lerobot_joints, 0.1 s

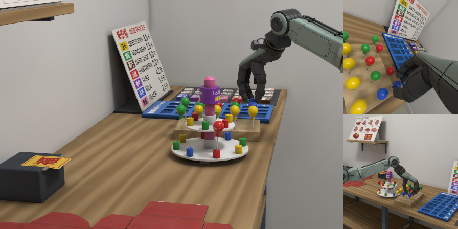R joints 37 18 91 -5 -71 9, 579 -369 958, 0 0 -100, 71 -71 0, 28, tips 19 32 148, 31 79 150, 9 79 150, -13 48 79. Torso joints 777. Base. Camera 317 1330 1324, 28 -93 -24, -96 -29 -2
{"j1.pos": 36.6, "j2.pos": 17.7, "j3.pos": 90.6, "j4.pos": -5.3, "j5.pos": -71.5, "j6.pos": 8.6, "grip.pos": 24, "thumb_x.pos": 19.4, "thumb_y.pos": 32.2, "thumb_z.pos": 148.5, "index_x.pos": 30.8, "index_y.pos": 79.2, "index_z.pos": 150.0, "middle_x.pos": 8.5, "middle_y.pos": 79.1, "middle_z.pos": 150.0, "ring_x.pos": -13.3, "ring_y.pos": 48.5, "ring_z.pos": 79.3, "t1.pos": 776.7, "forward.pos": 0.0, "left.pos": 0.0, "turn_left.pos": 0.0}

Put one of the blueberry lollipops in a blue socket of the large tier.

{"j1.pos": 36.7, "j2.pos": 17.3, "j3.pos": 89.5, "j4.pos": -5.3, "j5.pos": -69.8, "j6.pos": 8.7, "grip.pos": 18, "thumb_x.pos": 19.4, "thumb_y.pos": 35.2, "thumb_z.pos": 148.5, "index_x.pos": 30.8, "index_y.pos": 75.2, "index_z.pos": 150.0, "middle_x.pos": 8.5, "middle_y.pos": 75.8, "middle_z.pos": 150.1, "ring_x.pos": -13.3, "ring_y.pos": 48.3, "ring_z.pos": 78.9, "t1.pos": 776.7, "forward.pos": 0.0, "left.pos": 0.0, "turn_left.pos": 0.0}
